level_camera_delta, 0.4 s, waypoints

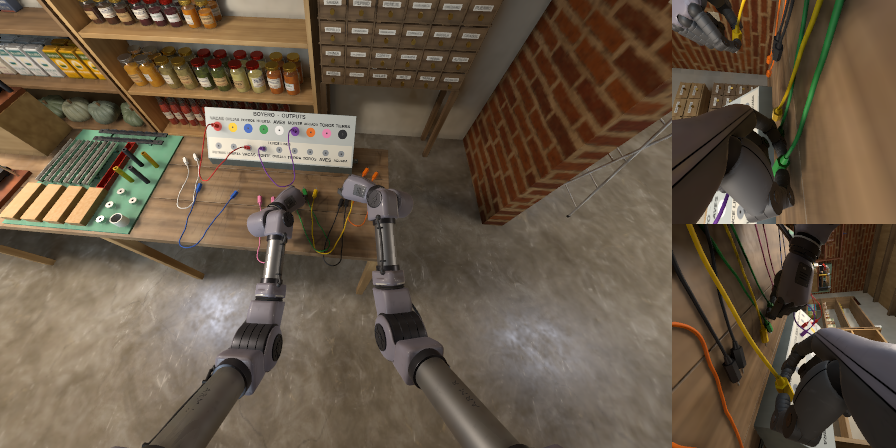R 55 644 472, -1 67 74, -99 -13 10, 2, tips 16 34 108, 22 57 109, 5 45 62, -12 43 56, -28 41 51. L -163 714 476, -25 67 70, -89 14 -44, 1, tips 14 -35 107, 22 -58 108, 5 -44 69, -11 -40 61, -27 -38 55. Base. Head 0 63. Camera 1538, 0 89 46, 100 0 0

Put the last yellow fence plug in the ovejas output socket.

R500500500500500500498t501507498i500491495m500499501r500500500l500500499 L501486496500500500499t505484491i499517490m500500495r500499496l500498497 B500500500
